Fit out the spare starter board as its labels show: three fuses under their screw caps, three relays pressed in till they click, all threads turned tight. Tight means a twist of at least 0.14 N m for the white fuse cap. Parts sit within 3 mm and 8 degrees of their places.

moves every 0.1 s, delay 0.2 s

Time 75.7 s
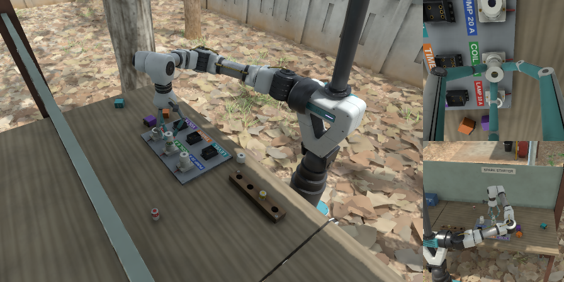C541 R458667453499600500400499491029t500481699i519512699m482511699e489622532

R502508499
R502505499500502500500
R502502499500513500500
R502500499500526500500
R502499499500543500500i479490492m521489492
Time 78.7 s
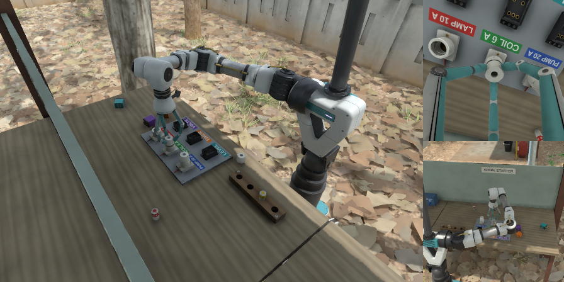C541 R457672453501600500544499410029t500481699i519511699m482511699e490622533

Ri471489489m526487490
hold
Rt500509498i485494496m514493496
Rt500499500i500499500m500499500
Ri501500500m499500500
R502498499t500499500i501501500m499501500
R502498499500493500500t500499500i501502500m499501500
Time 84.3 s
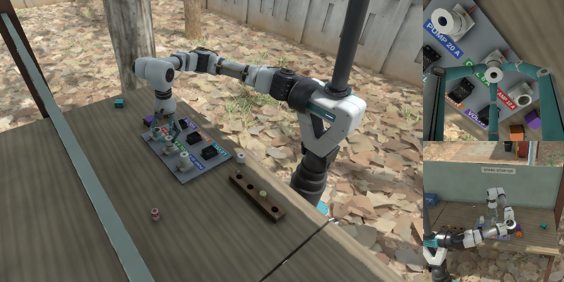C541 R458672453499600500417499556029t500480698i518510699m481511699e489623532

R502498500500569500500t500513496i479491492m518488493
R502498500500569500500t500515495i476490491m521487492
R502498500500569500500t500517495i473488490m523485491
R502498500500569500500t500518494i473488489m524485490
R503498500500569500500e501500502
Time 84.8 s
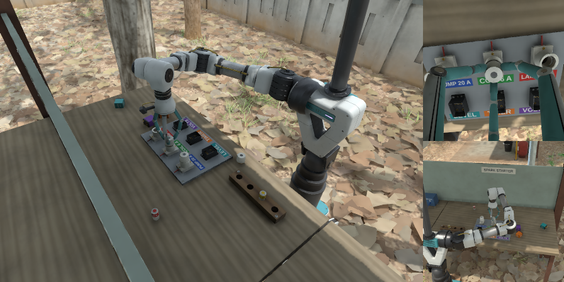C541 R457673453500600501508499600029t500480698i519510699m481511699e489623532

R503498500500569500500
R503498500500569500500
R503498499500569500500
R503498499500569500500e501500502
R503498499500569500500
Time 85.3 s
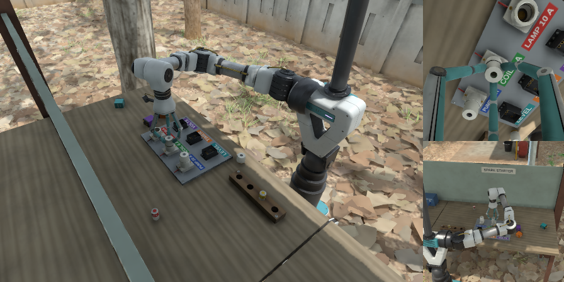C541 R457673453501600500587499550029t500480698i518510699m481511699e489623532

R503498499500569500500
R503498499500569500500
R503498499500568500500i473490490e501499502
R503498499500560500500
R502498498500550500500
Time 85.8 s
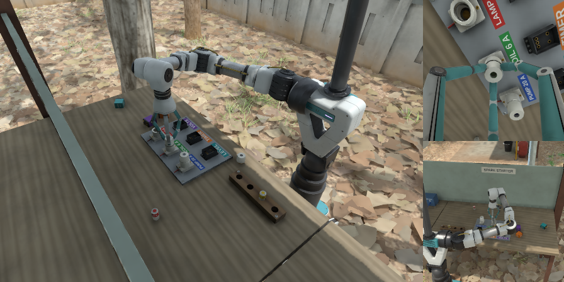C541 R457673453501600500594499466029t500480698i518509699m481510699e490623533

R502498498500532500500
R502498498500517500500
hold
Ri474489490m526488490
hold
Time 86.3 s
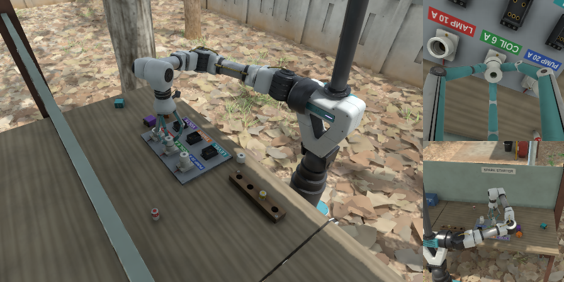C541 R458673453501600500547499412029t500480698i518510699m480510699e490623533

hold
Rt500509497i486494496m513493496
Rt500499500i499500500m500499500
Ri501501500m499500500
R502497499500498501500t500499500i501501500m499501500
R502498499500488501500t500499500i501502500m499502500
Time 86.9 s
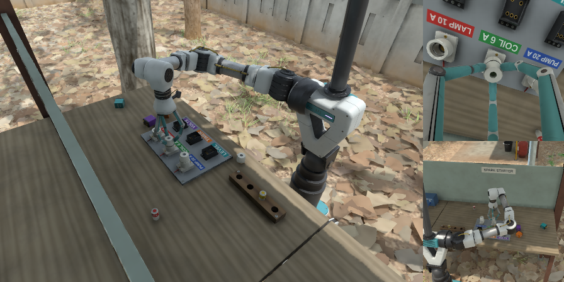C541 R458673453501600500545499411032t500478699i519510699m479510699e490623533

R502498499500474500500t500499500i502502500m498502500
R501498500500457500500t500496500i505503500m497503500
R501499500500444500500t500495500
R501499500500436500500t500495500e500501500
R501499500500432500500t500499500
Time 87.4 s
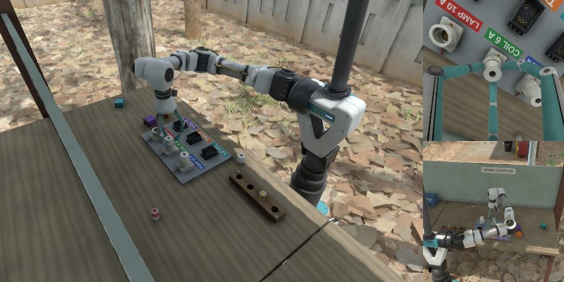C541 R458673453501600500571499429041t500473699i523513699m476513699e490623533

R501498500500431500500
R502499500500431500500
R502499500500431500500e500500500
R502499499500431500500
R502498499500431500500
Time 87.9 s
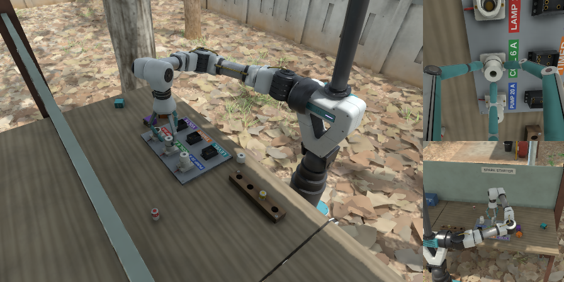C541 R458673453501600500600499506044t500471699i524514699m475514699e489623532

R501498499500431500500
R501499500500431500500
R501499500500431500500e501500502
R502499500500431500500
R502498500500431500500
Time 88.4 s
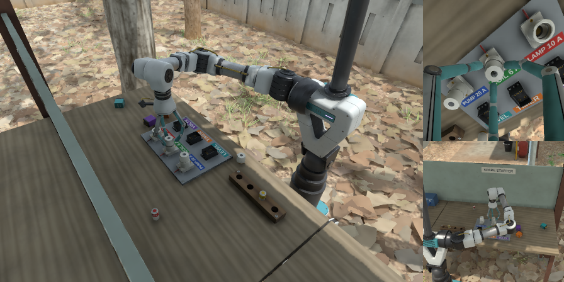C541 R458673453501600501551499586044t500471699i524514699m475514699e489623532

R502498500500430500500
R502499500500430500500
R502499500500431500500e502501504
R502499500500431500500
R501498500500431500500
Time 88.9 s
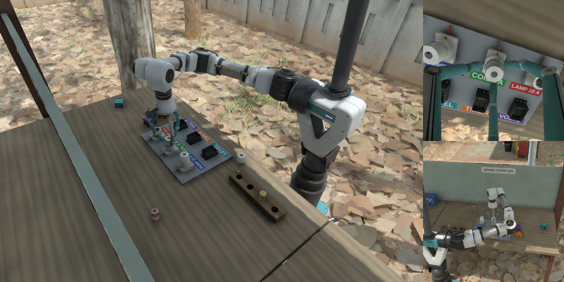C541 R458673453500600501449499586044t500471699i524514699m475514699e489624532

R501499500500432500500
R501499500500440500500
R501499500500451500500
R502498500500468500500
R502499500500483500500
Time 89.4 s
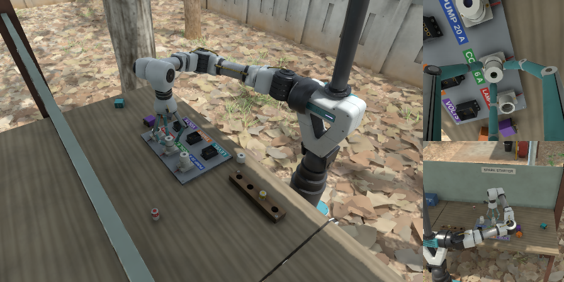C541 R458673453499600500401499512044t500471699i524514699m475514699e490624533

hold
hold
R501498499
hold
Rt500504500i496498500m504498500
hold
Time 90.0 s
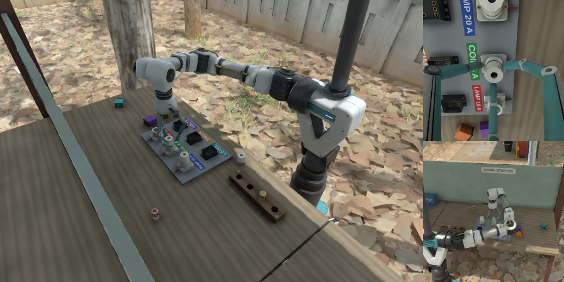C541 R458673453499600500400499490044t500471699i524514699m475514699e490624533

Rt500504500i496498500m504498500
Rt500504500i496498500m504498500
Ri496498500m504498500
Rt500504500i496498500m500501500
Rt500504501i501500500m499501500
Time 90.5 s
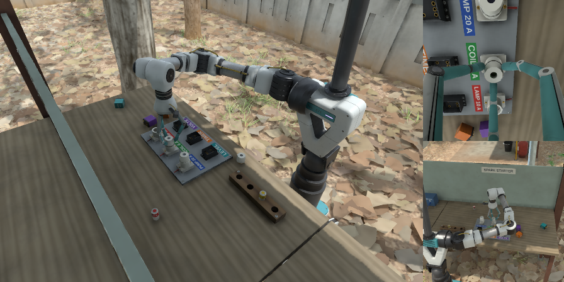C541 R458673453499600500400499491034t500477699i520512699m479512699e489624533

Rt500503499i495497498m506496498
Rt500509497i485491495m517490495
Rt500513495i480488493m520488493
R502499500500507500500m520490493
R502499500500519500500t500513495i480490493e501499502
R501499500500535500500t500513496m520489493
R501498499500550500500t500513496i478490492m520488493
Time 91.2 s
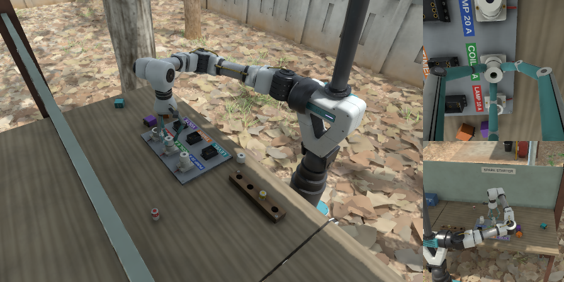C541 R458673453499600500400499494029t500480699i518510699m481511699e489624533

R501498499500561500500t500514496
R502499500500566500500i478489492m521488493e500497499
R502499500500569500500i477489492m522488492
R502499500500569500500t500515495i477489491
R502499500500570500500t500516495i474488490m523487491
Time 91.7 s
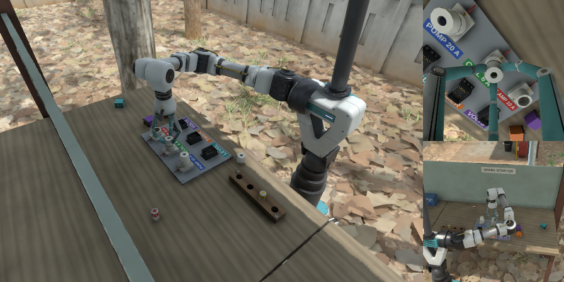C541 R458673453499600501422499563029t500480698i519510699m481511699e489624532

R502499500500570500500t500518494i472487489m525485490
R502499500500570500500
R502499500500569500500
R502499500500569500500e500499500
R503499500500569500500
